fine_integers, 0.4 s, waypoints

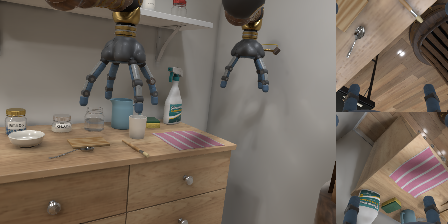R 610 -417 228, 0 0 -100, 0 100 0, 195, tips 0 -110 179, 109 0 179, 0 109 179, -109 0 179. L 573 128 170, 0 0 -100, 0 -100 0, 195, tips 0 110 179, 110 0 179, 0 -110 179, -110 0 179. Camera -154 444 295, 82 -54 -18, -54 -84 9
61020,-41747,22758,16,-31402,11,19540,0,-10957,17894,10937,2,17900,0,10937,17900,-10937,2,17899,57308,12784,17045,31395,5,-25,19540,0,10975,17883,10980,-1,17880,-1,-10978,17881,-10983,1,17879

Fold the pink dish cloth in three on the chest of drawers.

61002,-41745,13940,11,-31408,7,19540,0,-10955,17894,10935,2,17900,0,10935,17900,-10935,2,17900,57334,12845,8258,31405,3,-16,19540,0,10975,17883,10980,-1,17880,-1,-10978,17881,-10983,1,17879
